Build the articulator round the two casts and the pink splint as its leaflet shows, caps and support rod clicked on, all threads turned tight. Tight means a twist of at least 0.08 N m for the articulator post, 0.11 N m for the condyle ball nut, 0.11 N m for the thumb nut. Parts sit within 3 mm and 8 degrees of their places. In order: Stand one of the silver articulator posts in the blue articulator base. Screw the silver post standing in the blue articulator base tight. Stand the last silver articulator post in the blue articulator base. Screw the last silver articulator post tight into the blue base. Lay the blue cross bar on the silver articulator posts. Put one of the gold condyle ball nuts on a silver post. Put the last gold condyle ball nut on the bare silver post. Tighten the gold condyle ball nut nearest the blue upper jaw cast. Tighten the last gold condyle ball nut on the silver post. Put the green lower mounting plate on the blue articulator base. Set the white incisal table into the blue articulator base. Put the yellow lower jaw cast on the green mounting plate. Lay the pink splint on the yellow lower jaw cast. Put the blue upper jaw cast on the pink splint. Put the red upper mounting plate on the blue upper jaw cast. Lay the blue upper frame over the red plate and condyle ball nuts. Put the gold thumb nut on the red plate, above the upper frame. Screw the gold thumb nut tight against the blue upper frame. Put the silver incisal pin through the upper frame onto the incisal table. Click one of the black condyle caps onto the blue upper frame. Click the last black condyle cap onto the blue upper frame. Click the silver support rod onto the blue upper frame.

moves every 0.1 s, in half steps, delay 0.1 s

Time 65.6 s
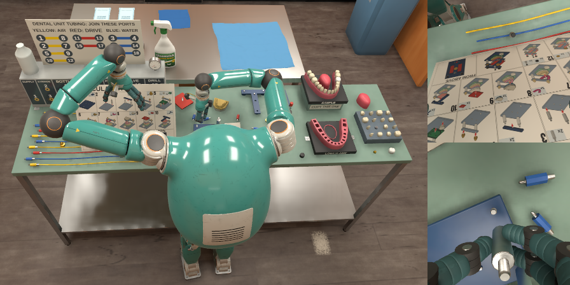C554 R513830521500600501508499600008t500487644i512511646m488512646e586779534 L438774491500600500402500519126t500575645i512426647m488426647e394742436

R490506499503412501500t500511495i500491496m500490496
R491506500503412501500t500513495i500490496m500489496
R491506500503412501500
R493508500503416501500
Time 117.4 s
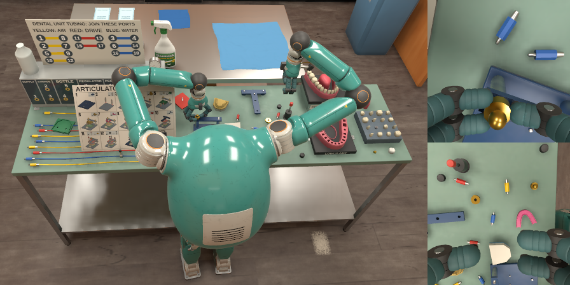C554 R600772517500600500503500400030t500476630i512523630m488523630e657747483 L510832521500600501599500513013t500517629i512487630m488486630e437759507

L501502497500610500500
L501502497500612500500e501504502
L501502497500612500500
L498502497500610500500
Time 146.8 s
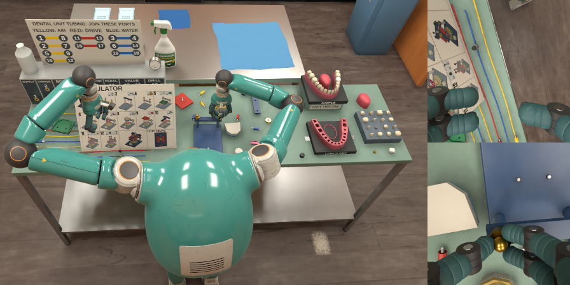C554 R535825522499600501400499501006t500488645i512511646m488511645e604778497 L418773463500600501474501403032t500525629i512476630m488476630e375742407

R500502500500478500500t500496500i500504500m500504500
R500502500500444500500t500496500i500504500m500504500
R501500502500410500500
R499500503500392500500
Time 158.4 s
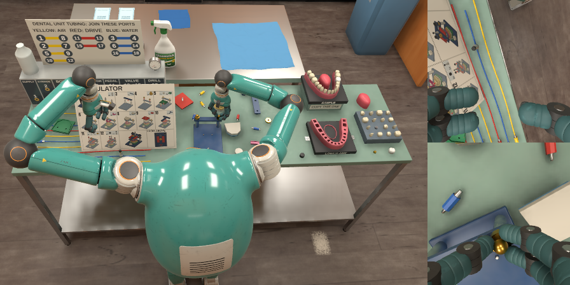C554 R534825523500600502585501447006t500488645i512509646m488513646e604778497 L418773463500600501474501403032t500525629i512476630m488476630e375742407

R499518498498606501500
R499518498498606501500
R499518498498608501500
R498516501498606501500
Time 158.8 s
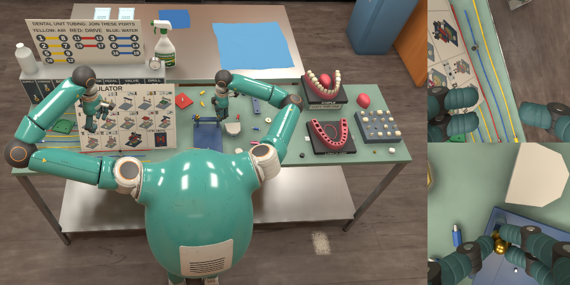C554 R535825522500600501523501403006t500488645i512509646m488513646e604778497 L418773463500600501474501403032t500525629i512476630m488476630e375742407

R498516501498606501500
R498516501498606501500
R498516501500606500500
R498516501500608500500
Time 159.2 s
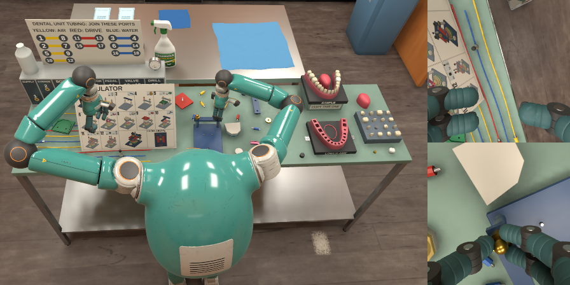C554 R535825522500600501448501414006t500488645i512509646m488513646e604779497 L418773462500600501474501403032t500525629i512476630m488476630e375742407

R498516501500600500500
R499516503500564500500
R498516504
hold
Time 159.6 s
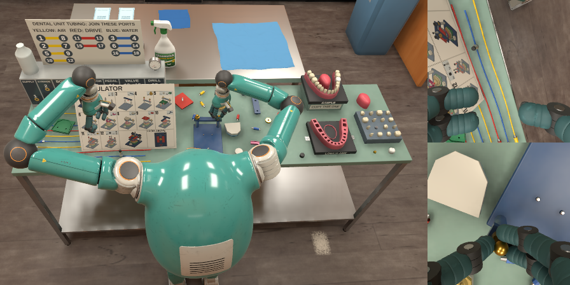C554 R535826522500600501415501447005t500488645i512506645m488514646e604780497 L418773462500600501474501403032t500525629i512476630m488476630e375742407

R498516504500502500500
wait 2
R499508505t500504499m500495499
R499502505t500501500i500499500m500498500
Rt500499500i500501500m500501500
R498498504t500498500i500502500m500502500
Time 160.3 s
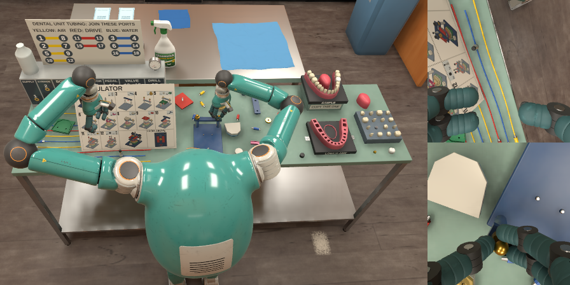C554 R535825522500600500415500448005t500488645i512506645m488515647e604780497 L418773463500600501474501403032t500525629i512476630m488476630e375742407

R496478505t500496500i500504500m500503500
R493458504500494500500t500495500i500505500m500504500
R489460501500462500500t500492500i500512500m500507500e490466506
R486478499498428501500t500493500m500504500e490464506
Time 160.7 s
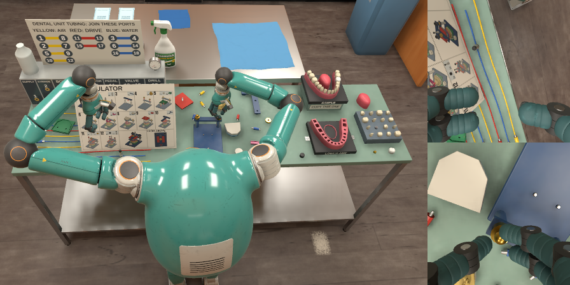C554 R534819522500600501417501444013t500484645i512510645m488518647e603775498 L418772463500600501474501403032t500525629i512476630m488476630e375742407

R484488500498406501500i500509501e490476506
R484494500500396500500i500505501
R483498498500394500500
R483500498500394500500
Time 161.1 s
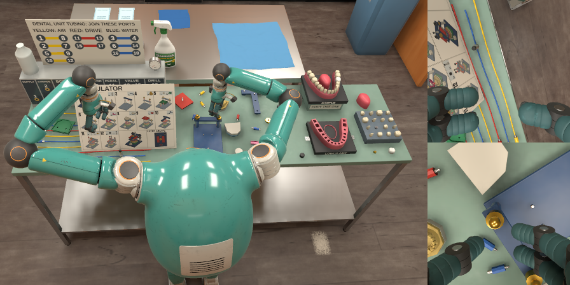C554 R531817522500600500473500404026t500478645i512520646m488521647e600772499 L418773463500600501474501403032t500525629i512476630m488476630e375742407

R483500498500394500500
R481500499500394500500
R481502499500396500500
R481502499500394500500
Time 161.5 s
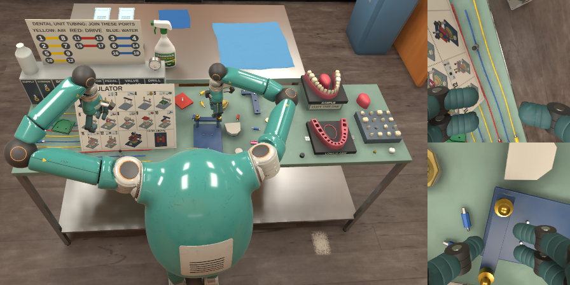C554 R527817522500600500557500418027t500478645i512521646m488521647e596773501 L418773463500600501474501403032t500525629i512476630m488476630e375742407

R481500499500394500500
R481500499500394500500
R483502498500394500500
R483502498500394500500
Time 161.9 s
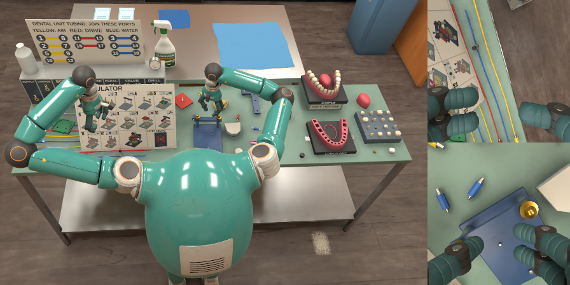C554 R523817522500600500596500473027t500478645i512521646m488521647e593773502 L418773463500600501474501403032t500525629i512476630m488476630e375742407

R481500499500394500500
R481500499498394501500
R481502499498394501500
R483500498500394500500e488492502
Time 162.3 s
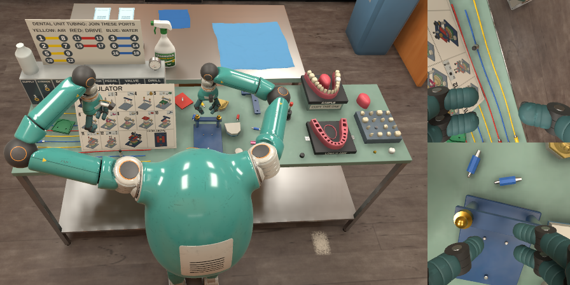C554 R519817521500600500587500549027t500478645i512521646m488521647e589774503 L418773463500600501474501403032t500525629i512476630m488476630e375742407

R483500498501396502500e489476501
R481500499501396502500e488478502
R481502499500394500500
R483502498500394500500
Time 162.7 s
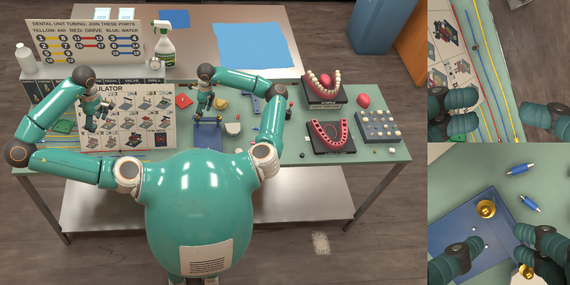C554 R515817521500600500527500596027t500478645i512521646m488521647e586770504 L418773463500600501474501403032t500525629i512476630m488476630e375742407

R484498500500394500500
R481498499500394500500
R481500499500394500500
R483500498500402500500
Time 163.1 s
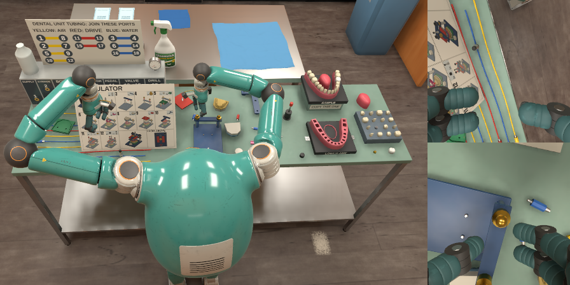C554 R511817521500600500451500587027t500478645i512521646m488521647e582771505 L418773463500600501474501403032t500525629i512476630m488476630e375742407

R490500499500436500500
hold
hold
hold
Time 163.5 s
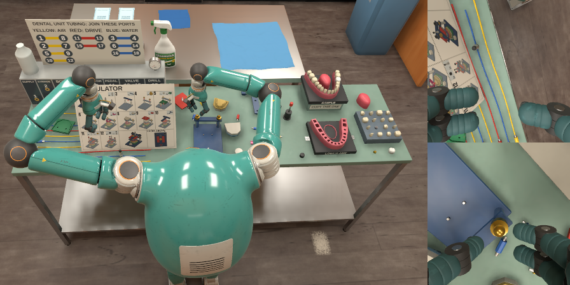C554 R510817521500600500422500563027t500478645i512521646m488521647e581771505 L418773463500600501474501403032t500525629i512476630m488476630e375742407

R502516499500500500500t500502499i500498499m500497499
R503532498500498500500t500510497i500492498m500491497
R502538499500492500500t500503499i500498499m500497499
R500534500500482500500t500511497i500492498m500491498
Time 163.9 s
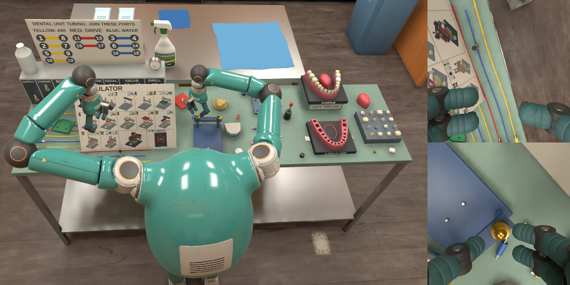C554 R510822521500600500421500561016t500483643i512517645m488516645e582774505 L418773463500600501474501403032t500525629i512476630m488476630e375742407

R500522500500460500500t500500501i500500501m500500501
R501508502500446500500t500507498i500494499m500494499
R501500502500460500500t500494503i500504502m500505502
hold
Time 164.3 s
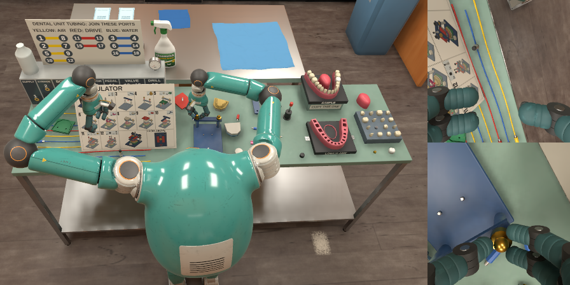C554 R510825521500600500406500535009t500487643i512514645m488513645e582775505 L418773463500600501474501403032t500525629i512476630m488476630e375742407

Rt500493502
Rt500497501
Rt500504500i500496500m500496500
R499500498i500495500m500495500
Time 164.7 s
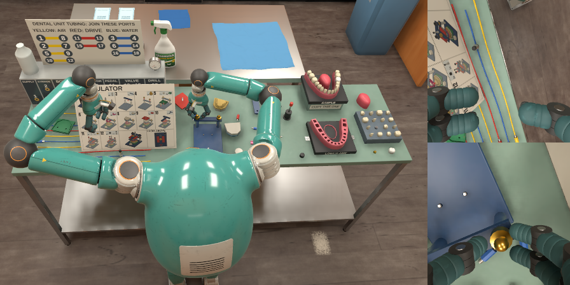C554 R510825521500600500406500534019t500481646i512518647m488517647e582775505 L418773463500600501474501403032t500525629i512476630m488476630e375742407

R501500497500502500500t500505500i500495500m500495500
Rt500502499i500498499m500498499
R500500500500504500500t500507498i500495498m500494498
R500500500500510500500t500512495i500491496m500490496
